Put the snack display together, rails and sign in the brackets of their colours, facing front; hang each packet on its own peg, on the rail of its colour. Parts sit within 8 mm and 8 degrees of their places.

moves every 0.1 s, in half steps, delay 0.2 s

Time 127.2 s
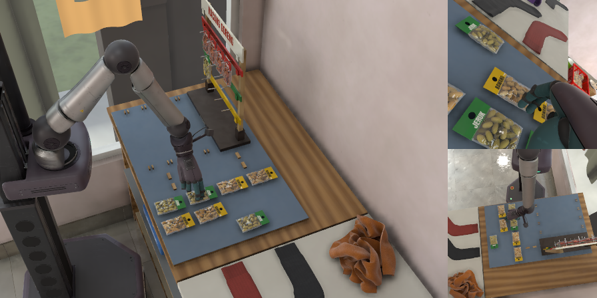C546 R483858549500600500536500407069t514505625i524589626m507588625r490540566l478539560e433728562

R498518499t501502500i500496500m500495500
R498538499
R498552499t500502500i500496500m500495500
R498552499t500503500i500496500m500495500
R498536499i500496500m500495500
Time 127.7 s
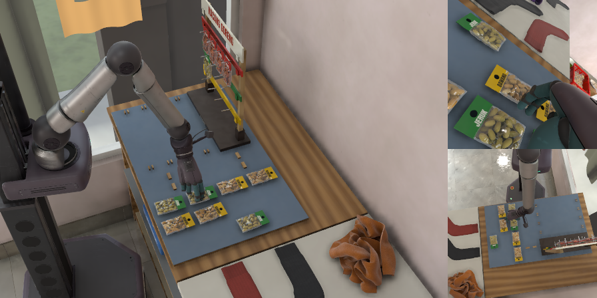C546 R483862549500600500536500407063t515506625i524585626m507584625r490540566l478539560e435729562

Rt500503500i500495500m500495500
Rt500503500i500495500m500495500
Ri500495500m500495500
Rt500499500i500495500m500501500
Rt500501500i500499500m500499500
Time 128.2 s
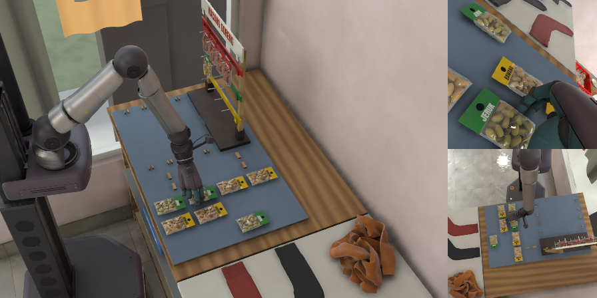C546 R483868549500600500536500407053t515510625i524578626m506577625r490540566l478539560e439734565

Rt500507499i500498499m500497499r500500498l501500498
Rt501509499r500500497
Ri499496499m500496499r500500497l501500497
Ri499495500m500495500r500500497
R499496498t500507500m500495499r500500497l500500498
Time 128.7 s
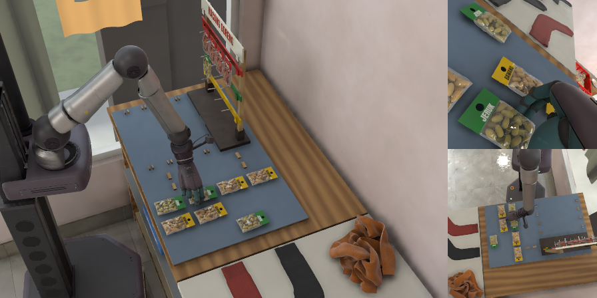C546 R483868550500600500536500407051t515511624i524577625m507576625r490540564l479539558e439734565

R498492499r500500497l500500498
R498478499r500500497l500501498
R498464506501500498500
R495452534503498488500r500501498l500501498
R492446568508496479500
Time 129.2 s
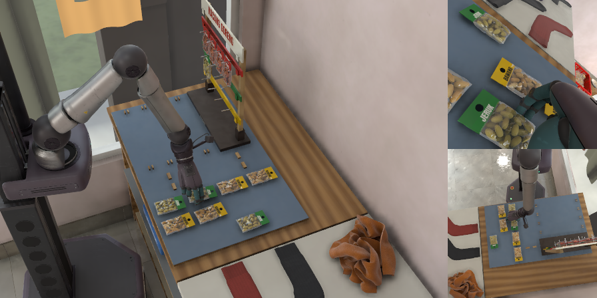C546 R483866550500600500536500407049t515511625i523575625m507575625r490540559l479540554e438734564

R489446603512496470500e443460551
R490446622514496464500r500502499l500501499
R490450632515496460500
R489452634515496459500
R491454636517496459500
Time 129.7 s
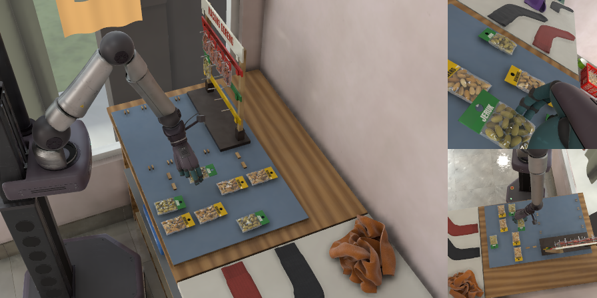C546 R483855567517598506538499407048t515512625i523575625m507575625r490542557l478541552e429726570

R491456636517498459500
R493456637518500457500
R495456637518500455500
R495456635518500455500
R493458635519500453500
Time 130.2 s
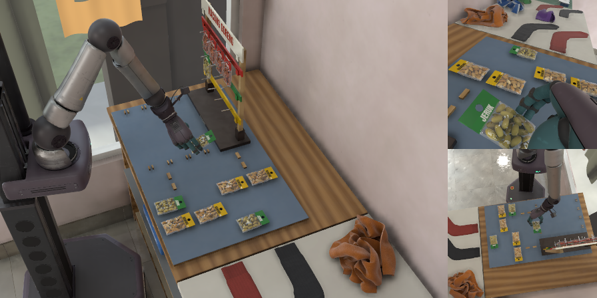C546 R482846595545588517539498408048t515512625i523575625m507575625r490543557l478542552e419723583

R492460630519502453500
R493462628521502452500e462538579
R494464625521502452500
R492466622521500452500
R493466620521498454500
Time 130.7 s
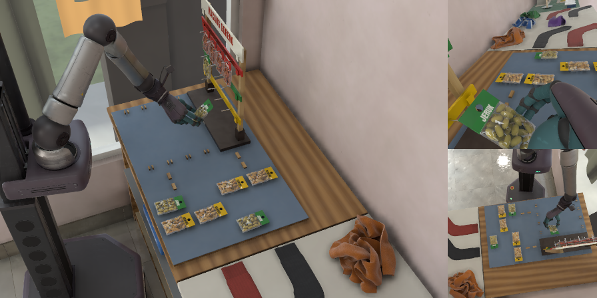C546 R482837624571565527537498407048t515512625i523575625m507575625r490543557l478542552e412728597

R493468618521498454500
R497470613521498454500
R498472607520498456500
R504478588516496465500
R506484564513496474500
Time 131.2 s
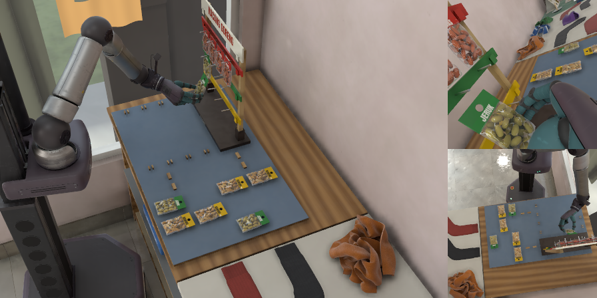C546 R482829649587535535537499407048t515512625i523575625m507575625r490543557l478542552e405740612

R508490533
hold
R501496502501500498500
hold
hold
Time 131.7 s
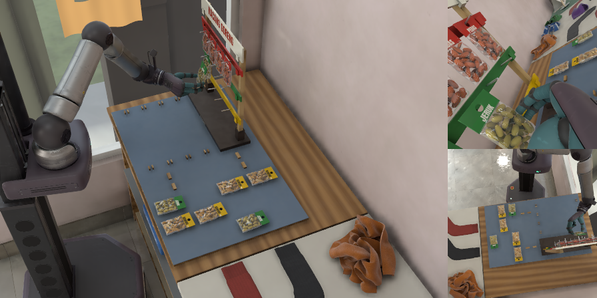C546 R483826660590519538539500408048t515512625i523575625m507575625r490543557l478542552e403749619

hold
R505502497498498493500
R513504497497496489500
R522506502t499507500i500497500
R526502505498498493500
R529502508
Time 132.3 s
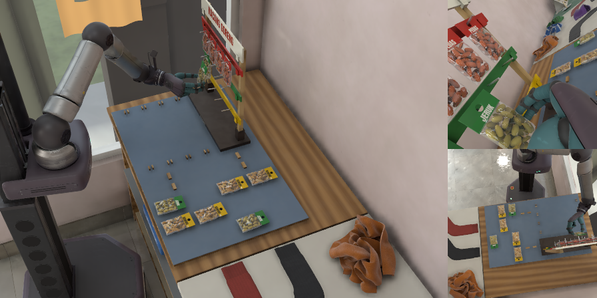C546 R484826660591517538539498408048t515512625i523575625m507575625r490543557l478542552e403750620

R531502508
R530504510
R528504510
R519502507
Rt501507499m499497500
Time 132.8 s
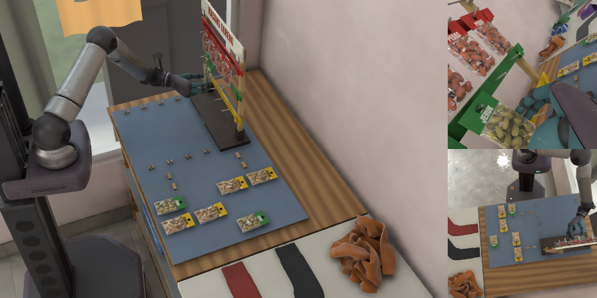C546 R491827662591515539540496408048t514512625i524575626m507575625r490543557l478542552e405755621

hold
hold
R499500498t501505499i500498499m500497499
R497500497t500502500i500499500m500499500
R482500491t500499500i500501500m500501500
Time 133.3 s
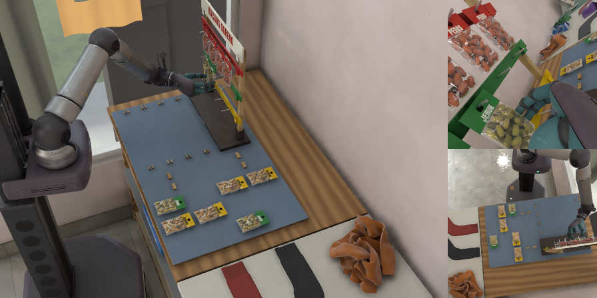C546 R493828663591515539540496408048t514512624i524575626m506575625r490543557l478542552e407756621

R468498479499500502500t499497500i500503500m500504500
R467498454496500509500t499495500i500505500m500506500e485460488
R480500426490502520500t500492500i500513500m500512500r500500503l500499501
R502504399485502531500t501496500i500510500r500500504l501497503
R521510383481502539500r500500504l500499503
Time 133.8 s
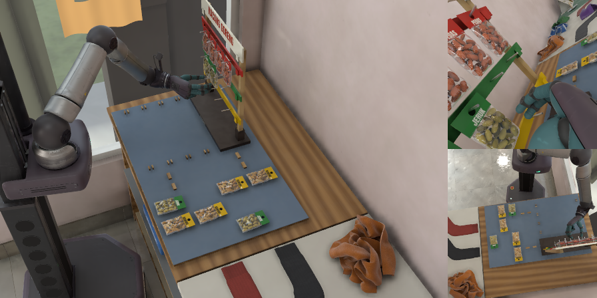C546 R489828659590518539540496409057t514508624i524580626m506580626r490543557l478542552e405754620

R531512376480502544500r500498505l500500502
R536514373479502546500l500500502
R538516372481504547500r500498503
R541518370482504545500r500500502l500500502
R541520370482504545500e537458425
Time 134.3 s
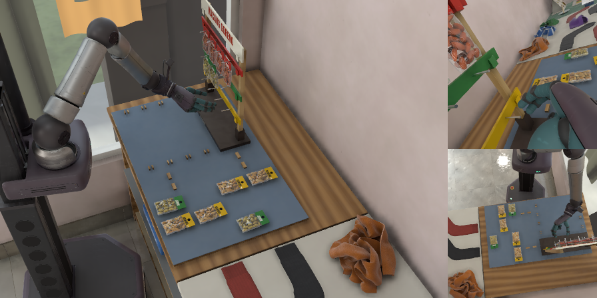C546 R494832635581547533540495409069t515505624i524588626m506588625r490541564l478540556e410739608

R541520368484504545500r500500501l501500502e537464425
R542522366484504545500
R542524364484504543500
R542526364485504541500l500500501
R540526366485504540500
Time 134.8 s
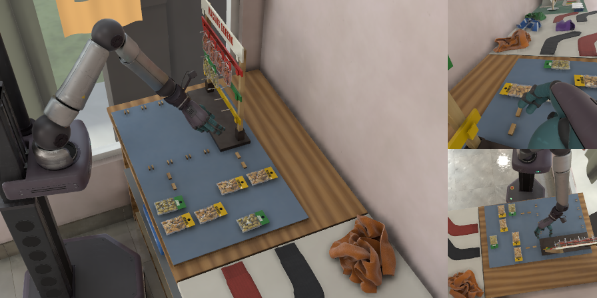C546 R502838608562574524539496408069t515505624i524588626m506588625r490540566l479539558e418729592

R540526366486504538500
R540526366486504536500
R540526364487504534500
R540526364489502532500
R538526363490502530500
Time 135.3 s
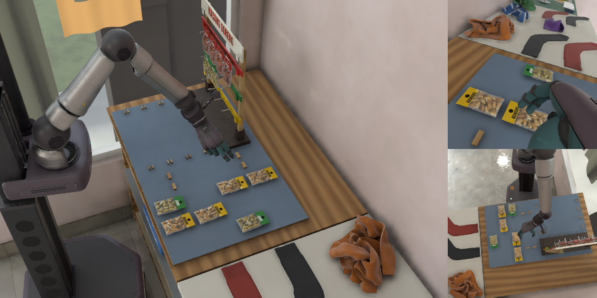C546 R510844581540591514537497407069t515505624i524588626m506588625r490540566l479539559e428728577

R538526363490500528500e544526429
R540524364491498527500e543530431
R542524364491496525500
R542524364491496525500
R542524364491496525500
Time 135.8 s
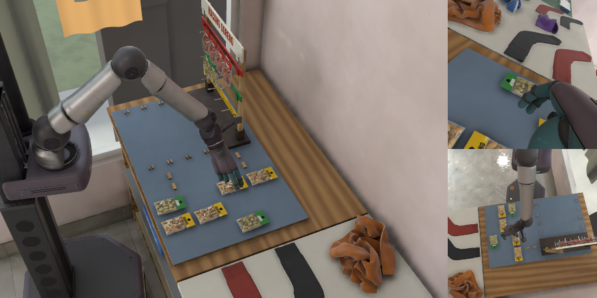C546 R518850553520598507537499407069t515505624i524588626m506588625r490540566l479539559e438733562

R540524372492494523500
R535526383493494519500
R529526408494494515500
R519524437497496510500
R511516466498498506500
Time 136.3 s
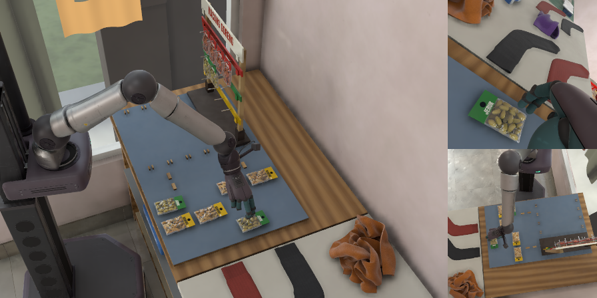C546 R526856526504600501541500409069t515505624i524588626m506588625r490540566l479539559e446741545

hold
hold
R498498499
hold
hold
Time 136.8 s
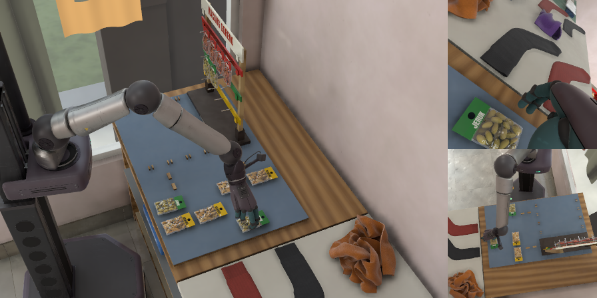C546 R528859520500600500542500409069t515505624i524588626m506588625r490540566l479539559e449746540

hold
hold
hold
hold
hold
